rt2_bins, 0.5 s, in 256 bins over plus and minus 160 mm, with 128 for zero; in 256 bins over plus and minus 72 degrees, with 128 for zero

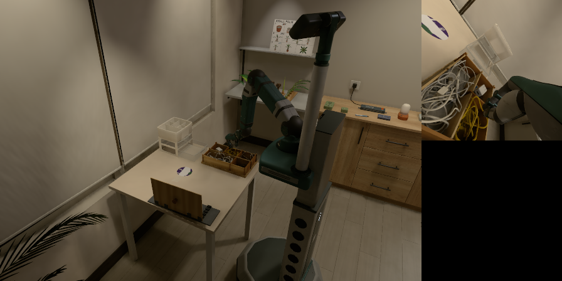R 527 -206 123, 8 -29 -95, 99 -11 12, 0, tips 15 41 124, 23 50 126, 7 50 125. Base. Camera -329 1239 1151, 50 -70 -51, -82 -58 0

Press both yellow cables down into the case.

0 127 129 99 127 128 129 255 128 131 127 128 126 128 127 127 128 128 128 128
